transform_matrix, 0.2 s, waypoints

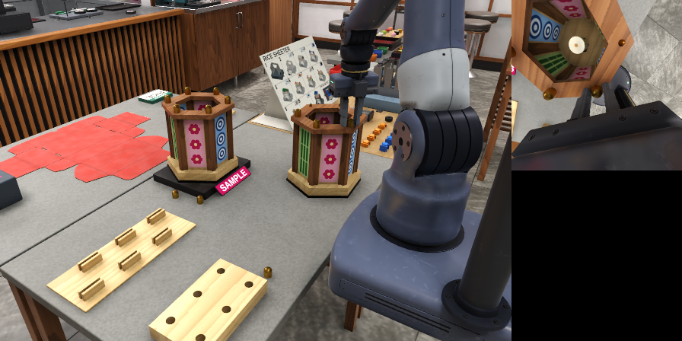R 301 -280 223, -2 0 -100, -71 -70 2, 25. Base. Camera -20 666 628, 47 -73 -49, -84 -54 -1
matrix: 0.701 -0.713 -0.022 0.301 -0.713 -0.701 -0.001 -0.280 -0.014 0.016 -1.000 0.223; gripper: 0.025
base: 0.000 0.000 0.000

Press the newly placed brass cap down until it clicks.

matrix: 0.701 -0.713 -0.023 0.302 -0.713 -0.701 -0.002 -0.280 -0.014 0.018 -1.000 0.232
